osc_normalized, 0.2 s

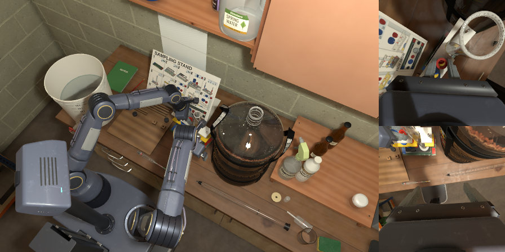R 392 -215 362, 17 -1 -98, -6 -100 0, 109. L 601 -74 185, 13 -32 -94, -92 -38 0, 28. Base. Camera 8 -456 1448, 39 25 -89, 51 -86 -2

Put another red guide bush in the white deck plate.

[0.000, 0.000, 0.000, 0.000, 0.000, 0.000, -0.98, 0.001, -0.001, -0.034, 0.000, 0.000, 0.000, 1.00, 0.000, 0.000, 0.000]
